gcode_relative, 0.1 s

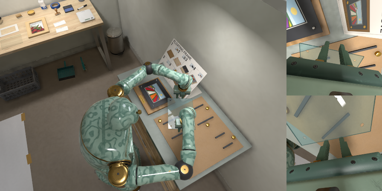R 496 5 106, 0 -4 -100, 98 -18 1, 29. L 543 260 106, 0 5 -100, 98 -18 -1, 28. Base. Camera 213 -399 1201, 5 54 -84, 99 -13 -2

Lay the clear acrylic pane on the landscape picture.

T1 G91 G1 X0.0 Y0.0 Z0.0 A0.0 B0.0 C0.0 S28.2
T2 G91 G1 X0.0 Y0.0 Z0.0 A0.0 B0.0 C0.0 S27.6
